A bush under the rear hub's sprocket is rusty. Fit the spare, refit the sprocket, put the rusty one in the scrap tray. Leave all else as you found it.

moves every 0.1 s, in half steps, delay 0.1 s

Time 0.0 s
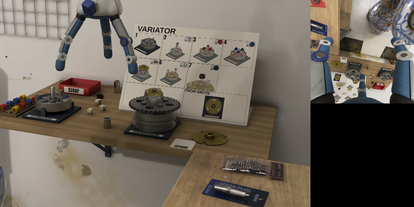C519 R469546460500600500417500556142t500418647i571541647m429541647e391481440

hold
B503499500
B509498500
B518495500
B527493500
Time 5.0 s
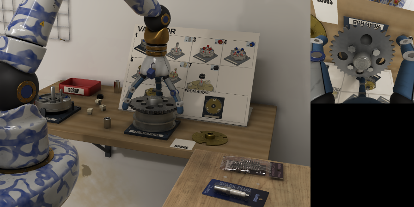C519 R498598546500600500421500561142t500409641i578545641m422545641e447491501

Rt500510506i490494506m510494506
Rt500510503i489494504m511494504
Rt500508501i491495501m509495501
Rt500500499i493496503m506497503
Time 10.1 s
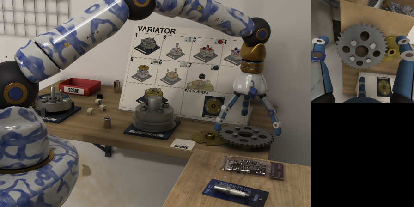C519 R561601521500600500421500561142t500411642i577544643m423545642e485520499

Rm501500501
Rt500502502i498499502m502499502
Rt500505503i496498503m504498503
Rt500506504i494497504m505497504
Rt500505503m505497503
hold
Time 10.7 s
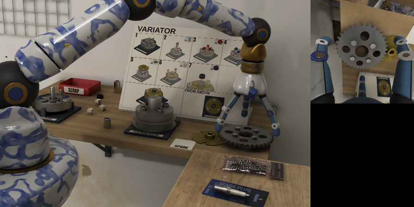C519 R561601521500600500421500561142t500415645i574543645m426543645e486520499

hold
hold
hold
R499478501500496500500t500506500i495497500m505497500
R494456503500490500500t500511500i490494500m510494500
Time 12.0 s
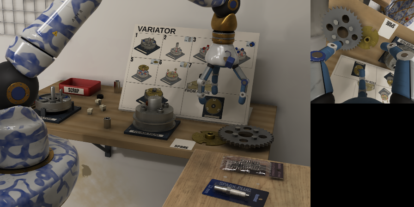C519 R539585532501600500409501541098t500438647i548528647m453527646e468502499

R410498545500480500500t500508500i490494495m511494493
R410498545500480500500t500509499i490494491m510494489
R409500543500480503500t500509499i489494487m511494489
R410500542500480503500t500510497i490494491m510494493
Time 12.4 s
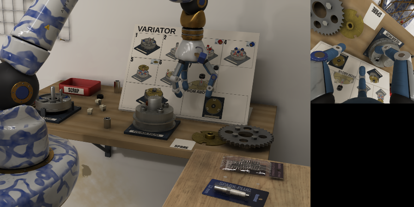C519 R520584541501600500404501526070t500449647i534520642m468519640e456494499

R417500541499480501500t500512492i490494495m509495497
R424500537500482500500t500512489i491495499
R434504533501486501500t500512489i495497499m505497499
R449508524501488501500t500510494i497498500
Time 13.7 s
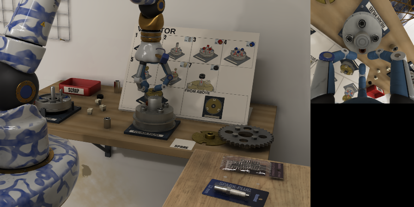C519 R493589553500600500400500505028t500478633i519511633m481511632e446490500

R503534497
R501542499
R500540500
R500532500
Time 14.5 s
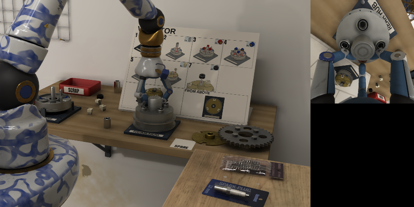C519 R494600553500600500400500504027t500478632i519511633m481511632e449493503

Rt500504501i495497500
R500504497t500504501i496497500m504498501
Rt500503500i501500500m504498500
Rt500498500m504498500
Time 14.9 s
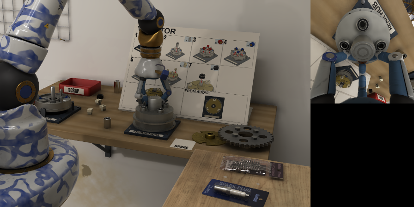C519 R494601553500600500400500504018t500483633i515509633m485509633e449493503

Rt500506496i490494494m509495494
Rt500513490i480488484m517490485
Rt500519486i474485476m523486477
Ri476486477m523487478
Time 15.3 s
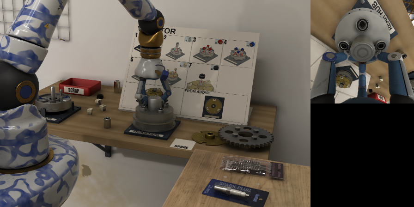C519 R493601553500600500400500504015t500484631i514508631m487508631e449493503

hold
R501498499
R501484499
R501464499
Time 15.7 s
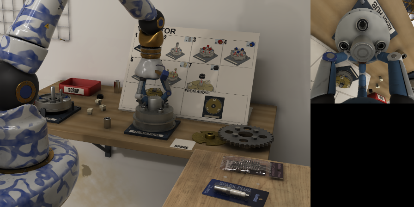C519 R494601553500600500400500504015t500485631i514508631m487508631e449493503

R497440500
R491432503
R467444512
R440466521
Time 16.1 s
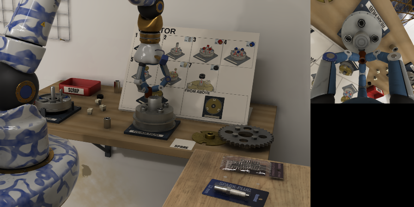C519 R492588554500600500400500504015t500485631i514508631m487508631e446490500

R417488527
R407506528
R415534527
R432558521
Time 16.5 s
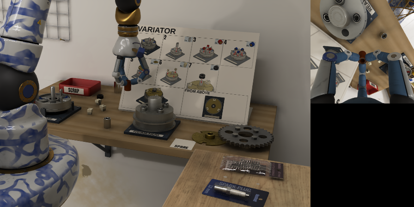C519 R474587559501600500400501504015t500485631i514508631m487508631e439487498

R457572513
R480574505
R493568501
R499556499
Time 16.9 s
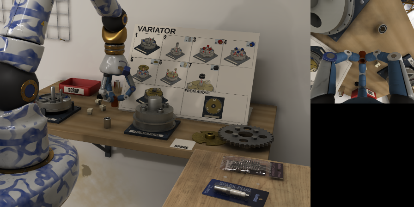C519 R466603562500600499400500504015t500485631i514508631m487508631e439490504

R500542497
R501528499e501508516
R500514500t500513493i482490485m518490485
Rt500495507i504503507m496503507
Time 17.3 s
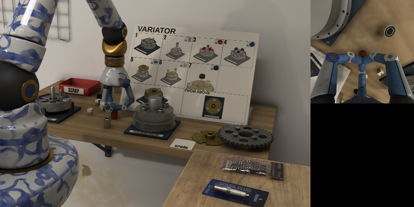C519 R466610562500600500400500504000t500492626i506503626m494503626e441493508

Rt500498506i501501506m499501506
Rt500500505m500501505
Rt500492504i507504504m493505504
R501516499t500484505i512507504m486508504
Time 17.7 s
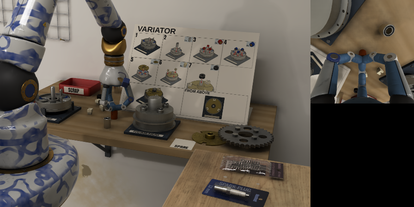C519 R466609562500600500400500504000t500492629i507504629m494503629e441492508

Rt500477505i515508504m481512504
R501516499t500477506i514508505m480512505
Rt500488503i513508506m482511506
Rt500502499i514508508m496502501
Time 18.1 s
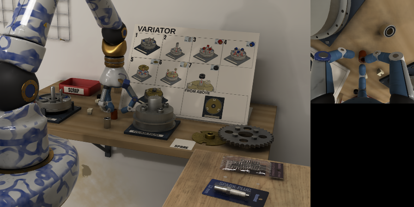C519 R466610562500600500400500504033t500469634i514508625m476514632e441493509

R500508500t500507499i514508510m504498500
Rt500506499i513508510m506496499
R501506501i511506510
R501486501i500500503
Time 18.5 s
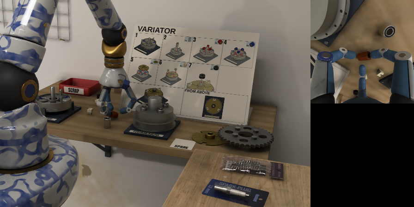C519 R466611562500600499400500504039t500475633i527516634m477513633e441493509

R500460497501502499500i494496498m501499500
R497448486501506499500i492496497
R495450469500510500500i495497497
R491468445499514501500
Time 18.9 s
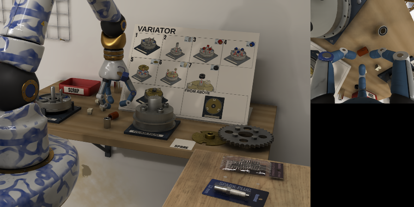C519 R466603560500600500400500507034t500476633i523513634m478512633e439490505

R489488428500516500500
R487500429500514500500
R490506440499512501500
R495516463499510501500
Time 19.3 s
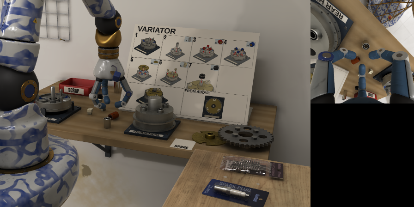C519 R464601545500600501402500517033t500476633i522513633m478512633e434485493

R498522483
R499516496
R500508500
R500502500500502500500
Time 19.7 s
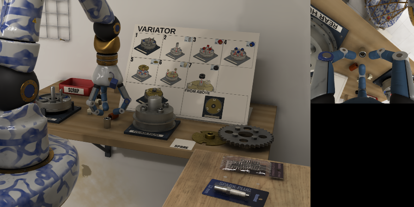C519 R463604542500600500402500521033t500476633i522513633m478512633e434485492

hold
hold
hold
R500514500
R500528503
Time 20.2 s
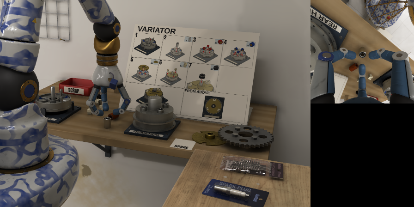C519 R463605542500600500402500522033t500476633i522513633m478512633e434485493

R500532503
R500524500
R499512499
R500504500
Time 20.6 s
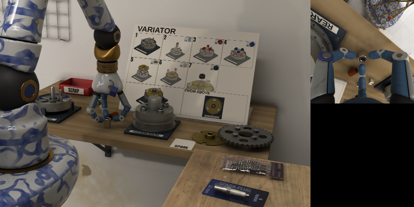C519 R463610542500600500402500522033t500476633i522513633m478512633e437487497

hold
hold
R500500500t500501500i498499500m503499500
R500502500t500504500i496497500m505498500
Ri496497500m505498500
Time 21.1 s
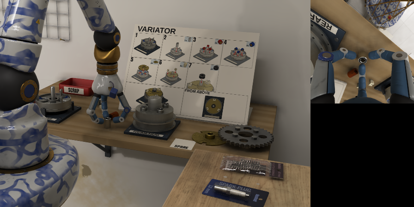C519 R463611542500600500402500522031t500476633i521512633m480512633e437487497

Rt500504500i496497500m504497500
Rt500503500i495498500m504497500
Rt500504500i495498500m504497500
Rt500504500i495498500m505497500
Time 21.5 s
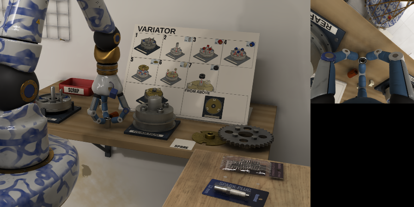C519 R463611542500600500402500522020t500481633i516509633m485508633e437487497

Rt500504500i500500499m500500499
Rt500503498i494497496m506497496
Rt500510492i484491487m516491487
R500496500t500516486i476486478m525487477
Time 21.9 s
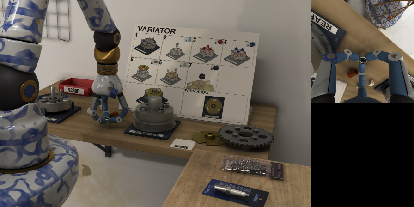C519 R463611542500600500402500522016t500484633i515508632m486507633e437487497

R500480500500498500500t500518485i475486476m526487475
R500460500t500518486m526487476
R506440503500496500500t500517487i476485477
R514424506500492500500m527488476
